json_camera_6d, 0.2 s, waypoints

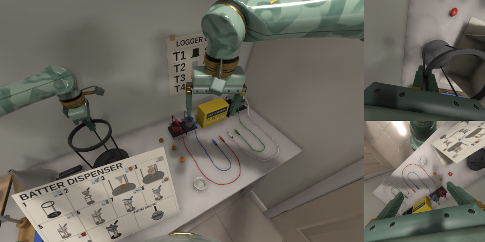R 81 -29 409, 0 68 73, -100 0 0, 110. L -361 21 591, 0 68 73, 43 66 -61, 7. Base. Head 0 47. Camera 1537, 0 -68 -73
{"right": {"position": [0.081, -0.029, 0.409], "rotation": [0.005, 0.732, -0.682, -1.000, 0.004, -0.004], "gripper": 0.110}, "left": {"position": [-0.361, 0.021, 0.591], "rotation": [0.901, -0.320, 0.293, 0.434, 0.659, -0.615], "gripper": 0.007}, "base": [0.000, 0.000, 0.000], "head": [-0.005, 0.821]}

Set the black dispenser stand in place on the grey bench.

{"right": {"position": [0.081, -0.028, 0.408], "rotation": [0.005, 0.732, -0.681, -1.000, 0.004, -0.004], "gripper": 0.110}, "left": {"position": [-0.363, 0.018, 0.591], "rotation": [0.824, -0.416, 0.384, 0.566, 0.588, -0.577], "gripper": 0.000}, "base": [0.000, 0.000, -0.001], "head": [0.003, 0.822]}
